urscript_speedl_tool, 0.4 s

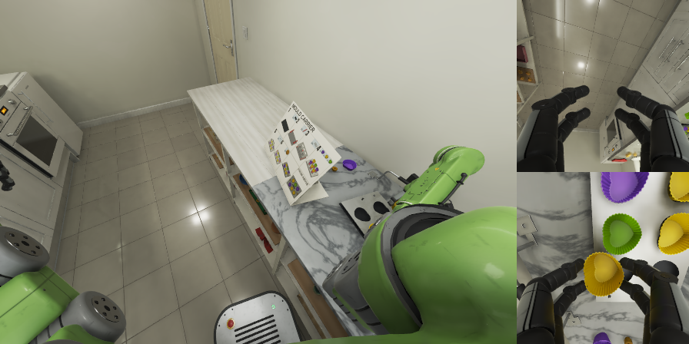R 566 598 346, 1 100 1, -95 1 -32, 47, tips 18 -32 147, 18 31 146, -18 31 146, -18 -31 146. L -691 356 257, -28 94 20, -71 -6 -71, 38, tips 18 27 146, 18 -27 147, -18 -26 146, -18 26 146. Base. Head -17 49. Camera 682, 0 75 66, 100 0 0

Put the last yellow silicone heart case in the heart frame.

speedl(in_tool([-0.060, 0.049, 0.004, 0.00, 0.02, 0.05]), a=5) # right
rq_move(163) # right
set_thumb([0.000, 0.000, 0.000]) # right
set_index([0.000, 0.000, 0.000]) # right
set_middle([0.000, 0.000, 0.000]) # right
set_ring([0.000, 0.000, 0.000]) # right
speedl(in_tool([-0.001, 0.001, 0.001, 0.00, 0.00, 0.00]), a=5) # left
rq_move(178) # left
set_thumb([0.000, 0.000, 0.000]) # left
set_index([0.000, 0.000, 0.000]) # left
set_middle([0.000, 0.000, 0.000]) # left
set_ring([0.000, 0.000, 0.000]) # left
set_base([0.000, 0.000, 0.000])
set_head([0.00, 0.00])
